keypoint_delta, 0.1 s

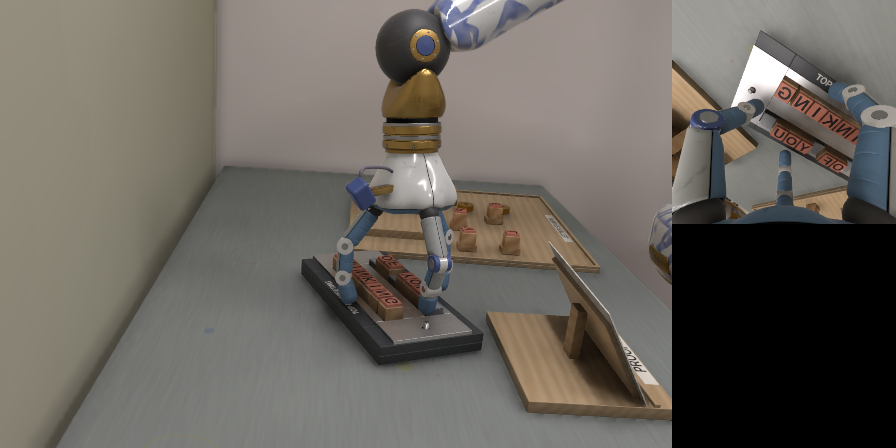R 99 304 689, 7 99 -15, -36 17 92, 93, tips 0 -34 147, 58 29 146, -55 34 147. Base. Camera 347, 2 32 95, 100 -6 0

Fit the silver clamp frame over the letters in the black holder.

R500490500501499496498500504t500500500i501503500m500500500 B500500500
